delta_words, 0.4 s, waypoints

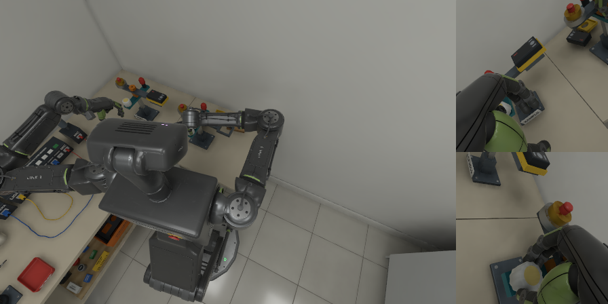R -192 820 573, 0 100 -1, -33 1 94, 31, tips 14 23 124, 24 69 125, 6 69 125, -10 43 56, -22 42 51. L -501 720 561, 1 100 0, -51 1 -86, 45, tips 15 -16 124, 24 -77 125, 6 -77 125, -10 -40 66, -22 -39 59. Base. Camera 1017, -1 88 48, 100 1 0

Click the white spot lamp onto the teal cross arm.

R down 3 tipaway 0 close 15t505540484i497479493m499480492r500500500l501499501 L left 1 open 1t500500500i500499500m500499500r500500500l500500500 B500500500
